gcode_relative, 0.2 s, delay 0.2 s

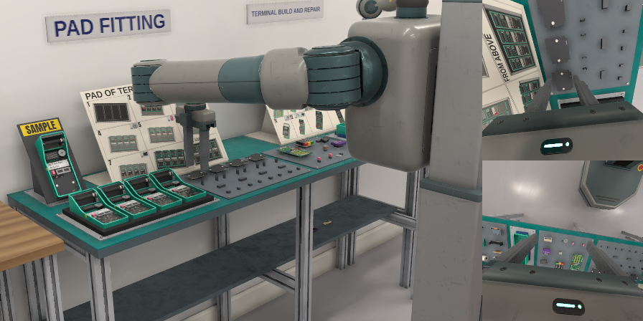R 437 -414 214, 0 0 -100, 0 100 0, 128. L 683 63 40, 0 0 -100, -100 2 0, 56. Base. Camera -617 1140 572, 69 -66 -30, -70 -72 -1

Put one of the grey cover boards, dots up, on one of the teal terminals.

T2 G91 G1 X0.1 Y0.0 Z-6.1 A0.0 B0.0 C0.0 S62.3
